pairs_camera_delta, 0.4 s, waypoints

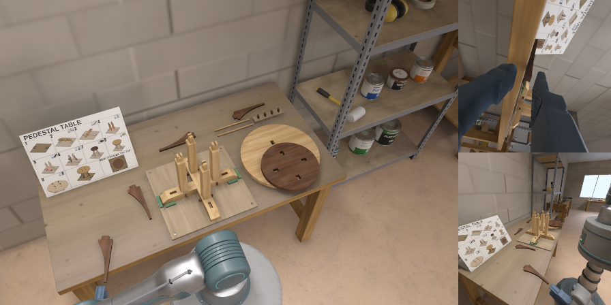R -485 521 1472, -4 -79 62, 1 -62 -79, 26. Base. Camera 2247, 2 -62 -79

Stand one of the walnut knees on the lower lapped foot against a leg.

position x=-3 y=-40 z=+35 rotation rx=+1.2 ry=-1.7 rz=+0.4 | base forward=+0 left=+0 turn_left=+0.0
